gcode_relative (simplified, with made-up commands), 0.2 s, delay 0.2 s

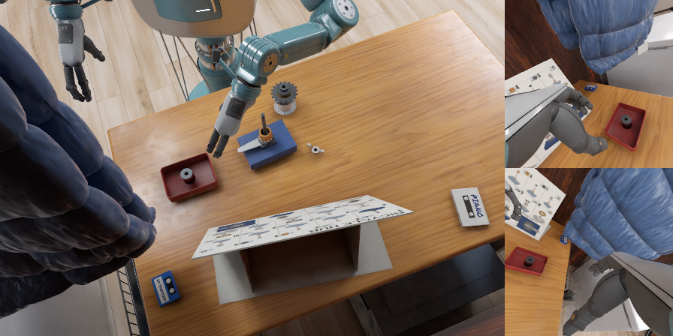R 501 -118 297, 0 0 -100, 100 0 0, 96, tips 15 -12 123, 21 106 124, 4 106 125. L 575 175 186, -2 -39 -92, -100 9 -2, 60, tips 15 -9 124, 24 -84 126, 6 -84 126. Base. Camera 1052 413 988, -44 -16 -88, -14 98 -11

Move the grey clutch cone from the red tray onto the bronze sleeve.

T2 G91 G1 X13.1 Y-22.4 Z-36.5 A3.3 B-0.1 C-0.8 S60.9
